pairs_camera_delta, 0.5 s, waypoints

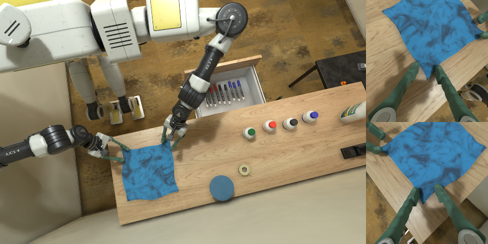R -291 154 974, 53 39 75, -38 90 -21, 40. L -70 102 984, -29 63 72, -85 -52 11, 40. Camera 1238, 0 -22 -98

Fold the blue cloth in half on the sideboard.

R: position x=+1 y=+26 z=-118 | L: position x=+21 y=+22 z=-116
